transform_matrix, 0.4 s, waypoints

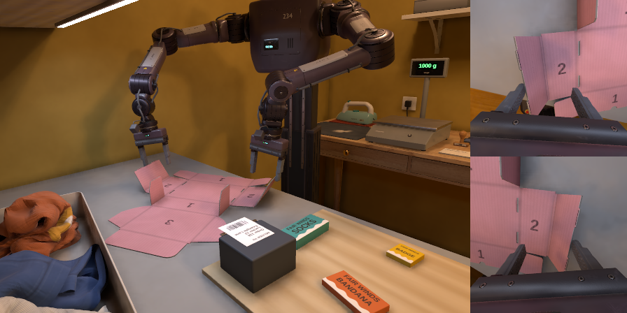R 511 -329 86, -2 14 -99, 35 -93 -14, 80. L 448 84 85, 3 -14 -99, -6 -99 13, 80. Base. Camera 1333 521 442, -81 -50 -29, -52 86 -4
right matrix: 0.937 0.349 -0.015 0.511 0.347 -0.927 0.142 -0.329 0.035 -0.138 -0.990 0.086; gripper: 0.080
left matrix: 0.998 -0.056 0.030 0.448 -0.051 -0.989 -0.135 0.084 0.037 0.134 -0.990 0.085; gripper: 0.080
base: 0.000 0.000 0.000

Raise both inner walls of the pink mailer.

right matrix: 0.937 0.350 -0.017 0.517 0.348 -0.926 0.143 -0.370 0.035 -0.140 -0.990 0.060
left matrix: 0.998 -0.058 0.022 0.443 -0.054 -0.989 -0.139 0.125 0.030 0.137 -0.990 0.060
